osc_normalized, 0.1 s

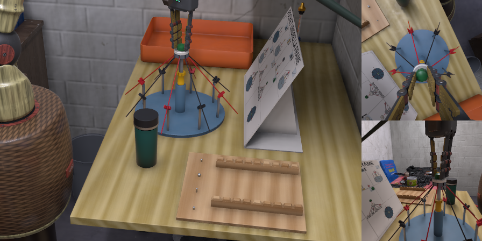R 479 421 1127, 1 0 -100, -89 46 -1, 27. Camera 651 -1213 1831, -9 85 -52, 99 12 2

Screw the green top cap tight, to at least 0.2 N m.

[0.000, 0.000, 0.000, 0.002, -0.001, -0.005, 0.35]
